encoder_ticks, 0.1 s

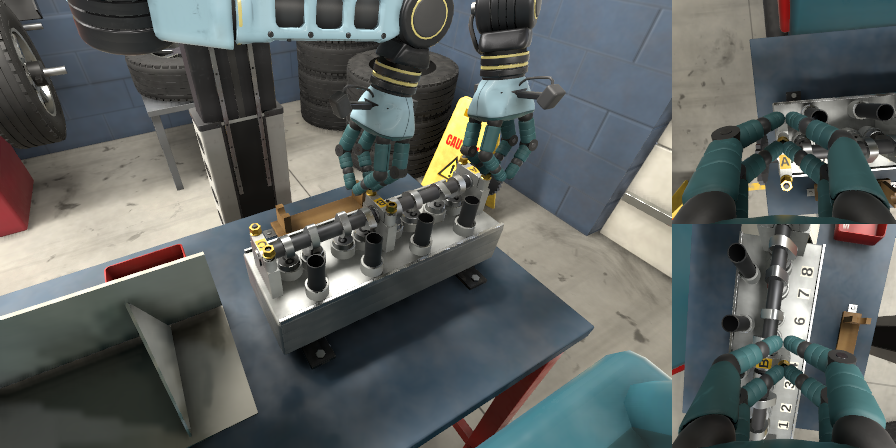R joints 80 -4 -94 76 -104 100 72, 426 44 196, 4 -28 -96, -99 -15 0, 0, tips 19 -9 129, 19 7 128, -19 7 128, -19 -7 129. L joints 107 57 -125 113 -105 57 -35, 492 240 195, 29 -3 -96, -10 -100 0, 0, tips 19 9 129, 19 -7 128, -19 -8 128, -19 6 128. Torso joints 803. Base. Camera 796 -202 509, -66 35 -66, 48 88 0
2956,2003,980,2908,860,3186,2863,0,19,-9,129,19,7,128,-19,7,128,-19,-7,129,3260,2695,627,3337,851,2695,1654,0,19,9,129,19,-7,128,-19,-8,128,-19,6,128,803,0,0,2048

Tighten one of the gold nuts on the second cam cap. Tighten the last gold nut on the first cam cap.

2933,1987,1008,2849,889,3216,3060,1,19,-8,128,19,6,127,-19,3,127,-19,-4,127,3258,2718,625,3321,918,2645,1371,2,19,8,128,19,-6,127,-19,-6,128,-19,4,127,802,0,0,2048
